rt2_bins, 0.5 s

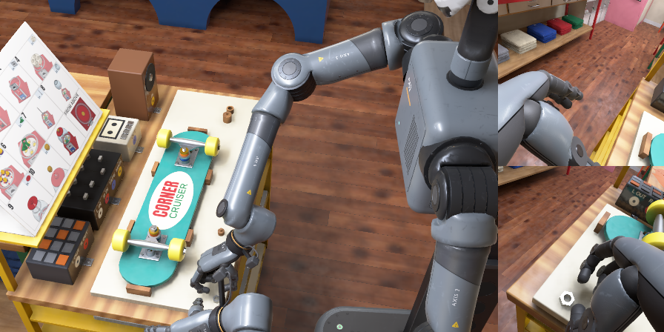R 523 136 40, -6 26 -96, 100 -2 -7, 15, tips 18 25 108, 26 68 109, 6 44 74, -13 41 66. L 590 289 165, 38 -61 -69, -76 -63 14, 96, tips 17 13 122, 29 -106 123, 6 -107 125, -18 -107 121. Camera 410 937 1313, 3 -69 -72, -100 -6 1

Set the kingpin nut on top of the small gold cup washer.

0 127 133 120 128 128 130 215 128 128 128 128 128 128 128 128 128 128 128 128 128 128 128 128 128 128 0 128 128 128 128 128 128 128 128 128 128 128 128
